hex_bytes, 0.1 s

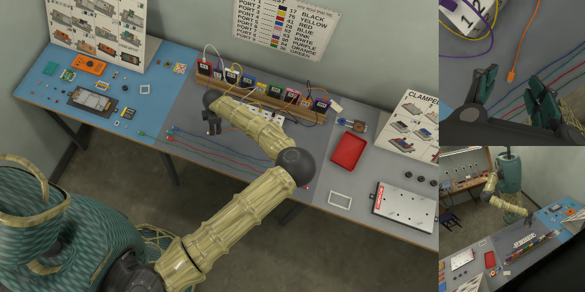R -18 1361 656, -1 100 1, 19 1 -98, 62. Base. Camera 2242, 0 93 38, 100 0 0

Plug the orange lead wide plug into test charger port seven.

8097FF81B80080080072F800800800
